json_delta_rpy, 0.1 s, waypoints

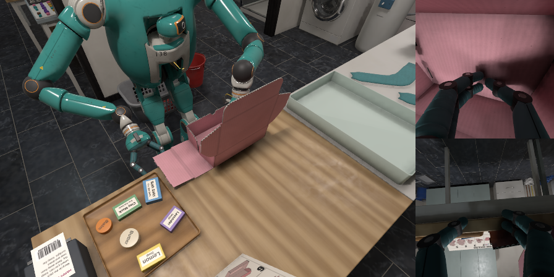R 494 -276 780, 90 7 -43, -6 100 3, 60, tips 0 -39 146, 12 38 147, -12 38 146. L 555 41 821, 26 -24 -94, -4 97 -26, 2, tips 0 9 144, 12 -10 147, -12 -10 147. Base. Camera 1008 -362 1480, -56 34 -75, 54 84 -2

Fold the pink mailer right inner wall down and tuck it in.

{"right": {"position": {"x": 3.0, "y": -2.2, "z": 31.9}, "rotation": {"roll": 4.9, "pitch": 1.1, "yaw": 0.0}, "grip": 0.48, "thumb": {"thumb_x": 0.0, "thumb_y": -0.1, "thumb_z": 0.1}, "index": {"index_x": 0.0, "index_y": 1.4, "index_z": -0.2}, "middle": {"middle_x": 0.0, "middle_y": -0.3, "middle_z": 1.0}}, "left": {"position": {"x": -2.0, "y": 3.9, "z": -12.9}, "rotation": {"roll": 0.6, "pitch": 0.9, "yaw": 0.2}, "grip": 0.18, "thumb": {"thumb_x": 0.0, "thumb_y": 21.1, "thumb_z": 6.8}, "index": {"index_x": 0.0, "index_y": -0.2, "index_z": 0.2}, "middle": {"middle_x": 0.0, "middle_y": 0.1, "middle_z": 0.5}}}
